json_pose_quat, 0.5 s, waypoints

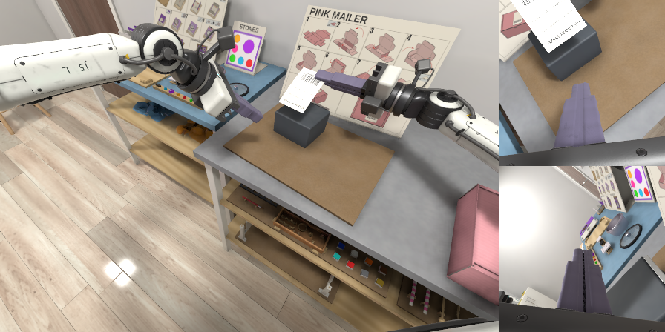R 660 -273 987, 73 68 -4, 28 -36 -89, 0. L 584 -93 942, 26 -64 -72, -96 -21 -16, 0. Base. Head -9 49. Camera 147 -11 1265, 65 -10 -75, -15 -99 0
{"right": {"position": [0.660, -0.273, 0.987], "rotation": [0.552, -0.711, 0.126, -0.417], "gripper": 0.000}, "left": {"position": [0.584, -0.093, 0.942], "rotation": [0.168, 0.704, -0.606, 0.331], "gripper": 0.000}, "base": [0.000, 0.000, 0.000], "head": [-0.149, 0.850]}

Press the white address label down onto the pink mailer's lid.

{"right": {"position": [0.660, -0.273, 0.988], "rotation": [0.553, -0.711, 0.125, -0.416]}, "base": [0.000, 0.000, -0.022]}
